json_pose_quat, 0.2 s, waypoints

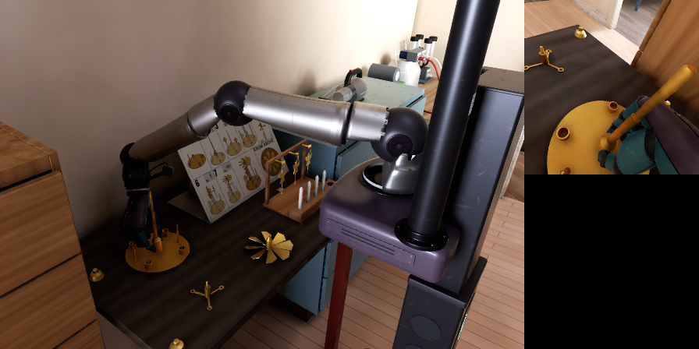R 566 267 32, -23 -26 -94, -36 92 -17, 10, tips 15 27 124, 15 62 126, 7 43 73, -10 40 65, -21 39 59. Base. Camera -196 796 740, 53 -69 -49, -79 -62 2
{"arm": {"position": [0.566, 0.267, 0.032], "rotation": [0.137, 0.167, -0.970, 0.111], "gripper": 0.010, "thumb": [0.015, 0.027, 0.124], "index": [0.015, 0.062, 0.126], "middle": [0.007, 0.043, 0.073], "ring": [-0.010, 0.040, 0.065], "little": [-0.021, 0.039, 0.059]}, "base": [0.000, 0.000, 0.000]}

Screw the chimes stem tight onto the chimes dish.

{"arm": {"position": [0.566, 0.266, 0.032], "rotation": [0.140, 0.142, -0.974, 0.108], "gripper": 0.000, "thumb": [0.017, 0.047, 0.118], "index": [0.019, 0.043, 0.118], "middle": [0.007, 0.043, 0.070], "ring": [-0.010, 0.040, 0.063], "little": [-0.020, 0.039, 0.056]}}
